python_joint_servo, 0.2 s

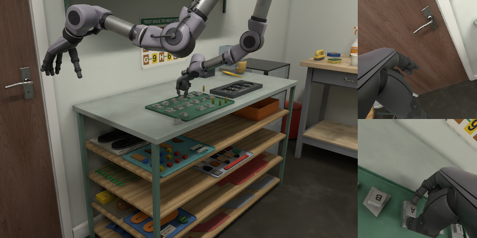R joints 5 -2 60 -33 -36 50, 480 -295 885, 0 0 -100, 88 -47 0, 14, tips 15 26 124, 22 66 125, 5 44 74, -11 40 66, -27 38 60. L joints 22 22 85 23 -70 -2, 593 425 1133, 0 0 -100, -100 0 0, 96, tips 15 12 123, 26 -105 124, 5 -106 125, -16 -106 122, -40 -102 103. Torso joints 727. Base. Camera -269 1267 1389, 42 -84 -35, -89 -45 1
right.servo_j([0.088, -0.036, 1.046, -0.572, -0.625, 0.868])
right.gripper.move(0.014)
right.move_thumb(0.015, 0.026, 0.124)
right.move_index(0.022, 0.066, 0.125)
right.move_middle(0.005, 0.044, 0.074)
right.move_ring(-0.011, 0.040, 0.066)
right.move_little(-0.027, 0.038, 0.060)
left.servo_j([0.384, 0.393, 1.478, 0.404, -1.223, -0.038])
left.gripper.move(0.096)
left.move_thumb(0.015, 0.012, 0.123)
left.move_index(0.026, -0.105, 0.124)
left.move_middle(0.005, -0.106, 0.125)
left.move_ring(-0.016, -0.106, 0.122)
left.move_little(-0.040, -0.102, 0.103)
torso.move(0.727)
base.move(0.000, 0.000, 0.000)

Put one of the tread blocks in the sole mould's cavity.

right.servo_j([0.095, -0.034, 1.016, -0.587, -0.604, 0.889])
right.move_index(0.022, 0.067, 0.125)
right.move_ring(-0.011, 0.039, 0.066)
right.move_little(-0.027, 0.038, 0.059)
